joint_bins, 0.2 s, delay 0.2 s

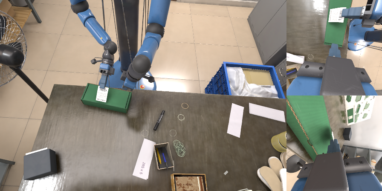R joints -41 -16 99 -60 -51 -14, 460 -83 119, 87 -13 -47, 46 -7 88, 0. L joints -11 17 97 22 -112 -79, 510 54 211, -5 -34 -94, -99 15 0, 0. Torso joints 746. Base. Camera 958 137 973, -47 1 -88, -6 100 5

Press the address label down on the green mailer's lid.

129 129 128 138 126 121 0 116 131 112 121 143 134 0 128 128 128 128
